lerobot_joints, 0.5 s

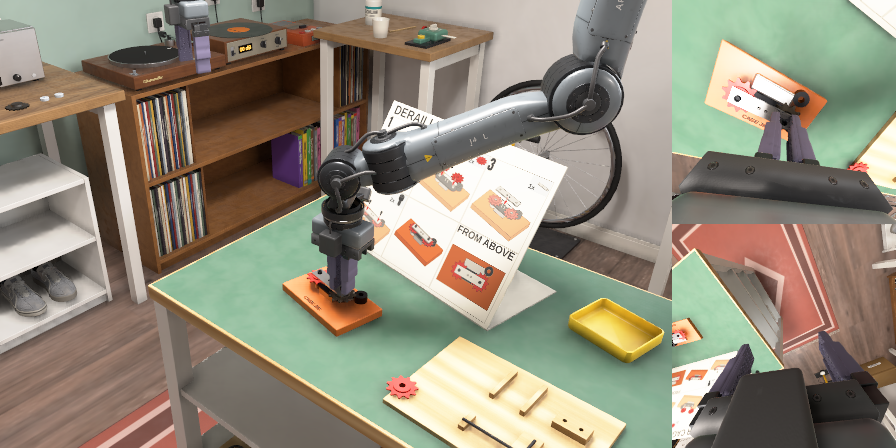R joints 70 77 -90 99 -71 -7 110, 392 -486 1175, 0 0 -100, 0 -100 0, 94. L joints 3 1 -38 70 -8 -72 70, 341 25 904, 0 0 -100, -41 91 0, 14. Torso joints 750. Base. Camera 830 819 1539, -45 -75 -49, -86 51 0
{"right_j1.pos": 69.8, "right_j2.pos": 77.4, "right_j3.pos": -90.1, "right_j4.pos": 99.0, "right_j5.pos": -71.0, "right_j6.pos": -7.4, "right_j7.pos": 110.4, "right_grip.pos": 100, "left_j1.pos": 2.8, "left_j2.pos": 1.0, "left_j3.pos": -37.8, "left_j4.pos": 70.2, "left_j5.pos": -8.4, "left_j6.pos": -71.6, "left_j7.pos": 69.6, "left_grip.pos": 15, "t1.pos": 750.3, "forward.pos": 0.0, "left.pos": 0.0, "turn_left.pos": 0.0}

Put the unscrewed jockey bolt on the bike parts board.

{"right_j1.pos": 69.8, "right_j2.pos": 77.4, "right_j3.pos": -90.1, "right_j4.pos": 99.1, "right_j5.pos": -71.1, "right_j6.pos": -7.4, "right_j7.pos": 110.4, "right_grip.pos": 100, "left_j1.pos": 13.1, "left_j2.pos": 7.0, "left_j3.pos": -49.2, "left_j4.pos": 66.6, "left_j5.pos": -37.0, "left_j6.pos": -65.5, "left_j7.pos": 39.3, "left_grip.pos": 15, "t1.pos": 750.1, "forward.pos": -0.2, "left.pos": 0.1, "turn_left.pos": 0.0}
